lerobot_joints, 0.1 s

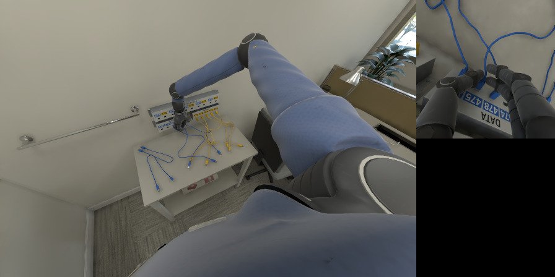R joints 92 28 -124 85 -51 -6 28, 890 -194 131, 20 0 -98, -49 87 -10, 2, tips 0 -14 177, 15 10 179, -15 11 178. Torso joints 892. Base. Head -27 51. Camera 126 -41 922, 56 -28 -78, -45 -89 0
{"j1.pos": 91.8, "j2.pos": 27.9, "j3.pos": -123.7, "j4.pos": 84.8, "j5.pos": -50.9, "j6.pos": -5.8, "j7.pos": 27.5, "grip.pos": 2, "thumb_x.pos": 0.0, "thumb_y.pos": -14.4, "thumb_z.pos": 177.0, "index_x.pos": 15.2, "index_y.pos": 9.9, "index_z.pos": 179.0, "middle_x.pos": -15.2, "middle_y.pos": 11.0, "middle_z.pos": 178.2, "t1.pos": 892.1, "forward.pos": 0.0, "left.pos": 0.0, "turn_left.pos": 0.0, "pan.pos": -26.9, "tilt.pos": 51.0}

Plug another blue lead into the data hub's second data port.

{"j1.pos": 91.7, "j2.pos": 27.3, "j3.pos": -123.5, "j4.pos": 83.2, "j5.pos": -50.9, "j6.pos": -5.1, "j7.pos": 26.8, "grip.pos": 0, "thumb_x.pos": 0.0, "thumb_y.pos": -14.2, "thumb_z.pos": 176.7, "index_x.pos": 15.2, "index_y.pos": 5.4, "index_z.pos": 178.0, "middle_x.pos": -15.2, "middle_y.pos": 11.3, "middle_z.pos": 178.2, "t1.pos": 892.1, "forward.pos": 0.0, "left.pos": 0.0, "turn_left.pos": 0.0, "pan.pos": -26.9, "tilt.pos": 51.0}
